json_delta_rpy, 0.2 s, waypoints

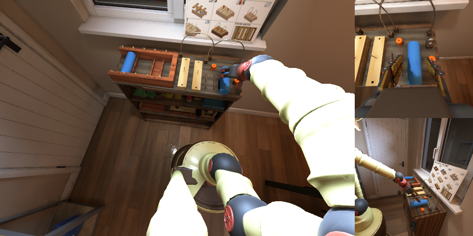R 509 -32 114, 62 -1 -79, -2 -100 -1, 68. Base. Camera 28 198 628, 36 4 -93, 12 -99 0

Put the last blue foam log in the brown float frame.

{"arm": {"position": {"x": 0.2, "y": 0.1, "z": -3.5}, "rotation": {"roll": -0.3, "pitch": 0.0, "yaw": -0.1}}, "base": {"forward": 0.1, "left": 0.1, "turn_left": 0.0}}
